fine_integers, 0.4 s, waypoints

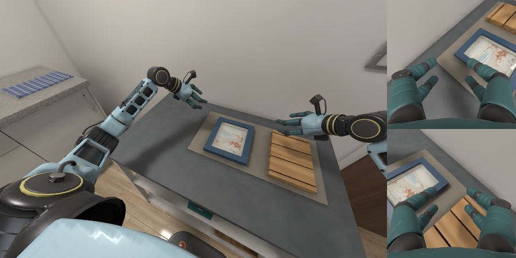R 624 -129 174, 57 52 -64, 73 -67 11, 50, tips 19 -33 131, 19 33 131, -19 33 131, -19 -34 132. L 621 243 175, 57 -51 -64, -72 -68 -10, 50, tips 19 33 131, 19 -33 131, -19 -33 131, -19 34 131. Base. Head 26 46. Camera 126 36 530, 62 30 -72, 44 -90 0
62430,-12937,17400,-23878,-11266,-11765,5040,1857,-3325,13104,1857,3335,13109,-1857,3278,13109,-1857,-3401,13155,62118,24326,17460,23995,-11050,11827,4989,1862,3307,13078,1857,-3302,13074,-1857,-3348,13090,-1857,3404,13137,0,0,0,4519,8011

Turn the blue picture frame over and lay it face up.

done
